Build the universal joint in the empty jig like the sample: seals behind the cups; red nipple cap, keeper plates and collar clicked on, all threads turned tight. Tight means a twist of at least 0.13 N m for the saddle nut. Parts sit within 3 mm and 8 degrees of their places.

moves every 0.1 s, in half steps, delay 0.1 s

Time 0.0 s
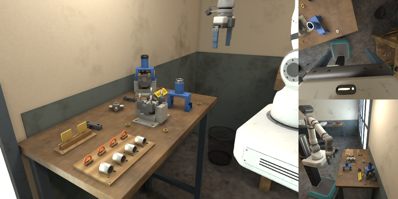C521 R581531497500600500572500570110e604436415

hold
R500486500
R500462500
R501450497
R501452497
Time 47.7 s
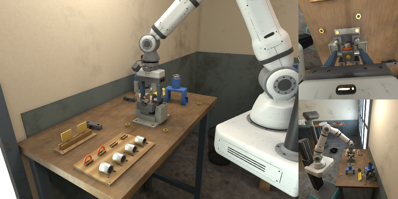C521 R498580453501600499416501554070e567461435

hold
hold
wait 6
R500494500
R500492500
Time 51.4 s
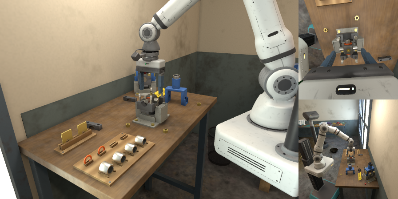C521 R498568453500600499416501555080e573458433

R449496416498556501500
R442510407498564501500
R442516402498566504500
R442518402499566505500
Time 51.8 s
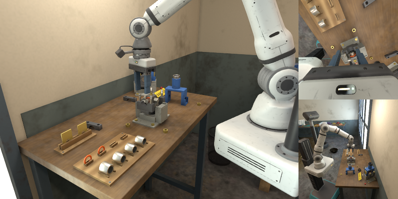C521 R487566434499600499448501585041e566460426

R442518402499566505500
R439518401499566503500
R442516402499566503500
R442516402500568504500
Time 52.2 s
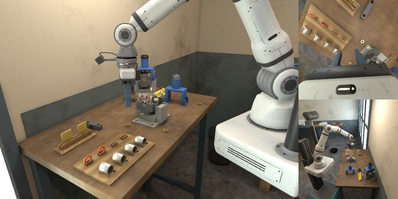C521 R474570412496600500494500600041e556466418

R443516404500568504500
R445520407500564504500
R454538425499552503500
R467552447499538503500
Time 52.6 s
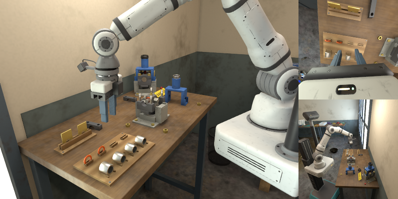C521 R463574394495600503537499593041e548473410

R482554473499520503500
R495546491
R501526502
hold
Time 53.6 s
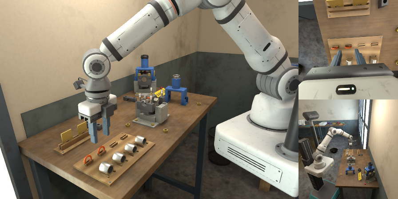C521 R459585387494600504552500585041e540480405

R505538497
R505548497500502500500
R503544498
R502534499
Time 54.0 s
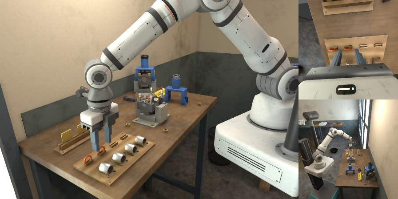C521 R460593386494600504554500584041e539483404

R500524500
R500512500
hold
hold
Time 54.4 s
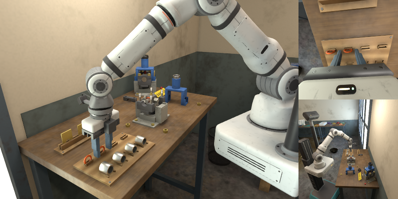C521 R460598386494600504554500584041e537485404

R500498500500500500460
R500498500500500500460
R500500500500500500460
R500500500500500500467
hold
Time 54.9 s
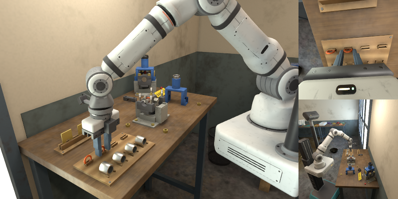C521 R460598386494600504554500584028e537485404

hold
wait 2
R500476500
R500448500
R500416500
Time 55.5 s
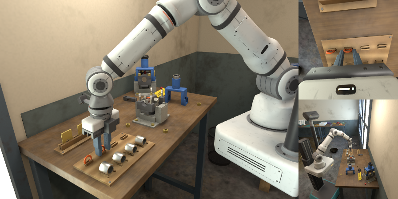C521 R460596386494600504554500584028e537484404

R503396501
R506386506
R514388517
R536412542499500498500
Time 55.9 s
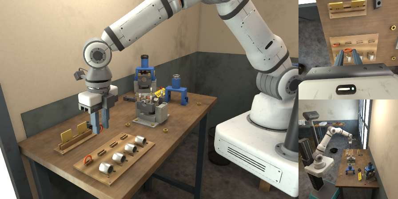C521 R460575387494600504554500584028e545476406

R557440567498500497500
R569468585
R574490589498500497500
R575500591
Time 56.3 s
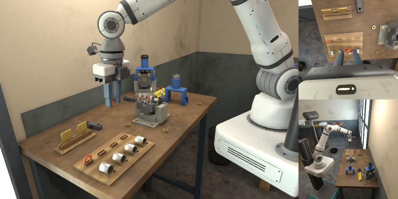C521 R471561400495600502553501584028e558465413

R576500592500500496500
R576500592500500496500
R577500590
R575500591498502497500
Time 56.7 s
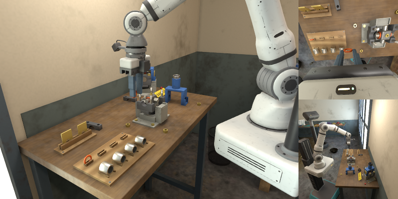C521 R489561422497600501554501584028e575457423

R575502591
R569516585500500496500
R561532574
R541554551501500497500
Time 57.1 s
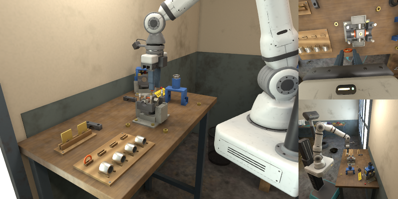C521 R504562439499600499554501584028e582454427

R520568528
R508566509
R502552503500500500500
R500528500
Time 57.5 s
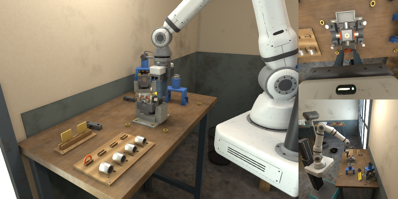C521 R510575446500600500554500584028e578455430

hold
hold
hold
hold
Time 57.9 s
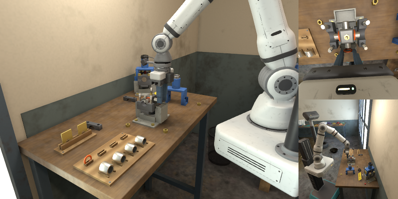C521 R510579446500600500554501584028e576456431

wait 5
R494500506
R486500512
R483500514
R484500512
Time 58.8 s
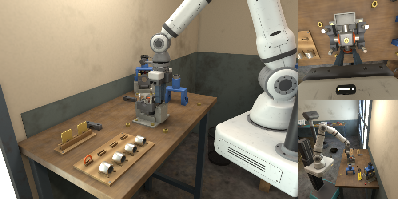C521 R508579448500600499554500584028e574457432

R481500511
R474502515
R475504517
R477504516
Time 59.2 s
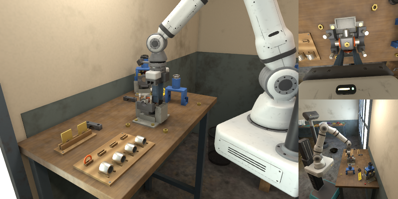C521 R505579449501600499554500584028e571458433

hold
hold
R487504510
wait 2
R491502505
R497500502
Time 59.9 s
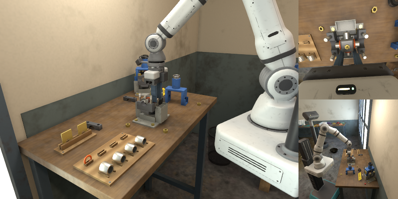C521 R504579450501600499554501584028e571459433

R498500501
R498500501502498503511
hold
hold
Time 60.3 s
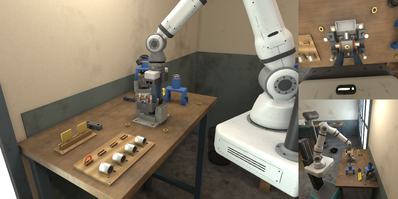C521 R504579450500600499554501584028e572458433

hold
hold
hold
R503476498
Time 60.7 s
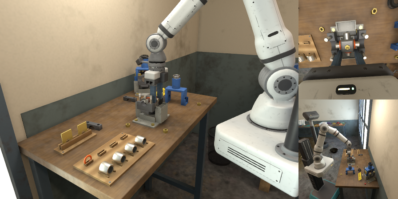C521 R504579450499600500553501585039e572458433

R503450494500500500503
R491436480
R474440462499500498500
R451464438
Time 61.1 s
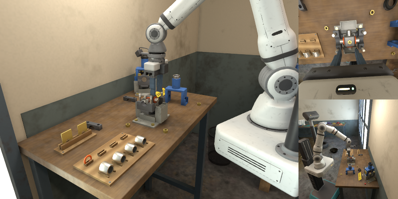C521 R503569447499600500553501585042e577456431

R434486418498500497500
R427500408
R426502407499500498500
R428500407499500498500
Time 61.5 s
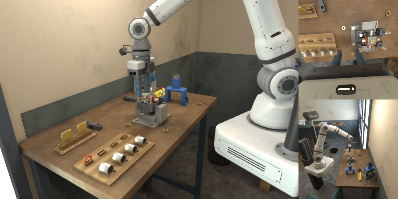C521 R487566427502600499553500585042e567460424

R427500408
R425500409497500499500
R428500410496498498500
R429500409
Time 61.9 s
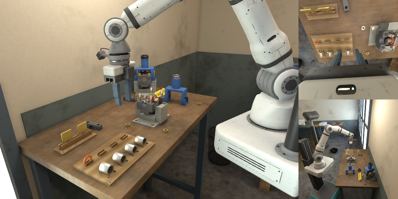C521 R473566409503600498553500585042e557466419

R427500408497500499500
R427502408497500499500
R429506412
R439524422499500498500
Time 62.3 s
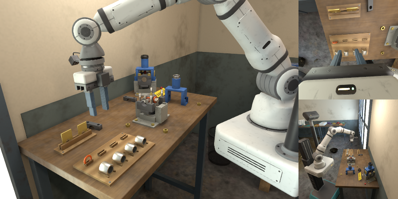C521 R457566389505600497553500585042e543477410

R453546437
R469564462
R485572481498500501500
R494564494
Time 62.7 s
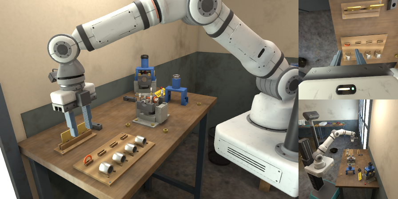C521 R448577378506600497553499585042e532491403

R497550499
R500528500
hold
R501500502
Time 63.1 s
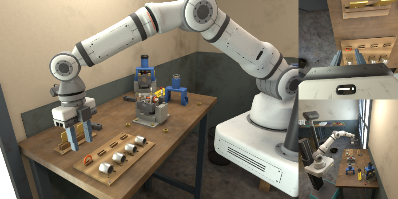C521 R448586377506600496553500585042e529495402

hold
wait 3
R503518498
R504538495500502500500
R504546495
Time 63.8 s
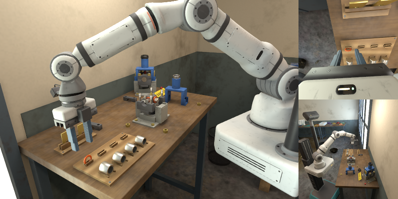C521 R448587377506600496553500585042e529495402

R502542496500502500500
R502534499
R500524500
R500512500
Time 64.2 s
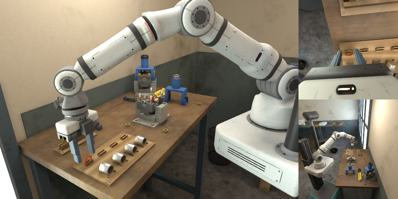C521 R449597377506600496554500584042e527499401

hold
hold
R500498500500500500460
R500498500500500500460
R500500500500500500460
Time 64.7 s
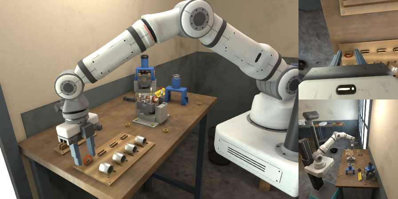C521 R449598377506600496554500584042e527499401

R500500500500500500461
hold
hold
hold
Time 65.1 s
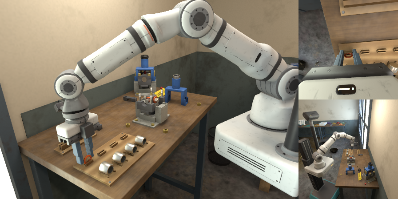C521 R449598377506600496554500584027e527499401

hold
R500474500
R500446500
R501416502
R502398503
